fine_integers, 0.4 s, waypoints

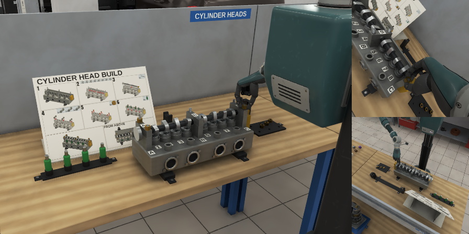R 446 -149 176, 1 1 -100, 90 44 1, 12, tips 15 33 125, 24 61 126, 7 58 126, -10 40 66, -21 39 60. Base. Camera -423 636 640, 79 -45 -42, -48 -87 3
44556,-14917,17571,16671,26599,213,1183,1486,3269,12497,2381,6126,12603,656,5778,12598,-980,4021,6604,-2142,3909,5962,0,0,0

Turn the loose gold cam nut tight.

44381,-14821,17571,24977,19069,176,0,1647,4611,12037,2296,5265,12275,564,5153,12268,-980,4021,6304,-2042,3909,5662,-1,37,0
